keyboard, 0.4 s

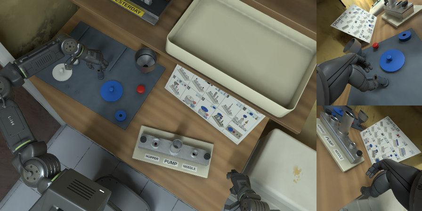R 333 1123 87, 0 100 0, -4 0 100, 33, tips 13 17 104, 20 62 105, 5 62 105, -8 34 55, -18 32 50. L -209 1147 577, 0 100 0, -100 0 -1, 33, tips 12 -17 104, 20 -62 105, 5 -62 105, -8 -34 55, -18 -32 50. Base. Camera 1251, 5 94 33, 100 -5 0

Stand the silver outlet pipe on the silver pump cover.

L> f23 w1 x13 thumb 0 -8 0 index 0 8 0 middle 0 8 0
